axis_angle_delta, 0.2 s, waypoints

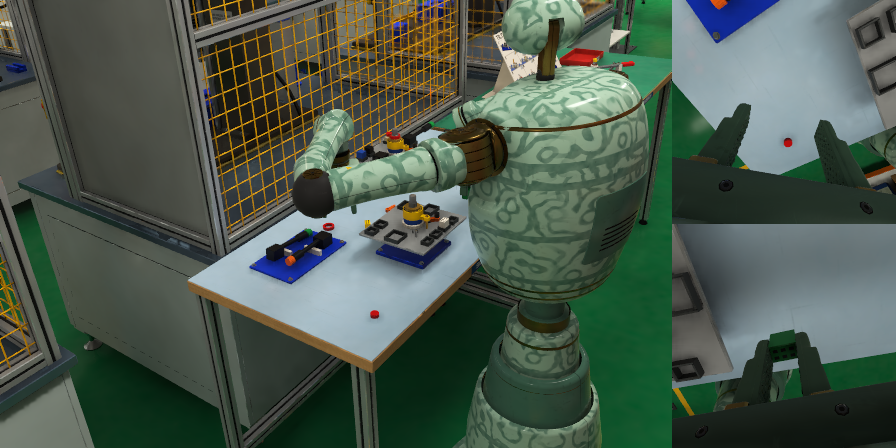R 350 -98 120, 1 0 -100, 28 -96 1, 23. L 369 331 211, 1 1 -100, -48 -88 -1, 62. Base. Camera -819 1202 990, 71 -51 -49, -62 -78 -7

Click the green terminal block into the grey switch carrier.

right position: -2.6 5.7 1.2; rotation: 0.38 0.24 -0.89 1.1; gripper: 0.0
left rotation: -0.96 -0.27 -0.03 0.1; gripper: 6.1
base: 0.0 0.0 0.0
